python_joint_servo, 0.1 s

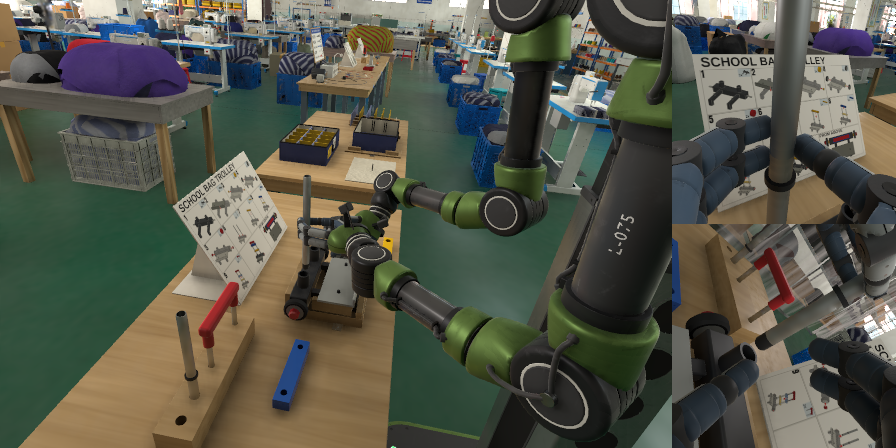R joints 42 -17 99 44 -101 -71, 398 -219 178, 69 71 -16, 44 -24 86, 33, tips 0 -26 145, 12 25 147, -12 25 147. L joints -45 -12 96 93 -25 -2, 447 -158 259, 86 -49 -9, -50 -87 -1, 12, tips 0 14 145, 12 -15 146, -12 -15 147. Torso joints 707. Base. Camera 280 582 685, 12 -87 -49, -98 -18 7
right.servo_j([0.726, -0.296, 1.726, 0.769, -1.754, -1.235])
right.gripper.move(0.033)
right.move_thumb(0.000, -0.026, 0.145)
right.move_index(0.012, 0.025, 0.147)
right.move_middle(-0.012, 0.025, 0.147)
left.servo_j([-0.781, -0.213, 1.678, 1.619, -0.438, -0.033])
left.gripper.move(0.012)
left.move_thumb(0.000, 0.014, 0.145)
left.move_index(0.012, -0.015, 0.146)
left.move_middle(-0.012, -0.015, 0.147)
torso.move(0.707)
base.move(0.000, 0.000, 0.000)

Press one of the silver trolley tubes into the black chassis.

right.gripper.move(0.034)
right.move_index(0.012, 0.025, 0.146)
left.servo_j([-0.780, -0.196, 1.622, 1.677, -0.440, -0.112])
left.gripper.move(0.000)
left.move_thumb(0.000, 0.004, 0.141)
left.move_index(0.012, -0.006, 0.143)
left.move_middle(-0.012, -0.004, 0.143)
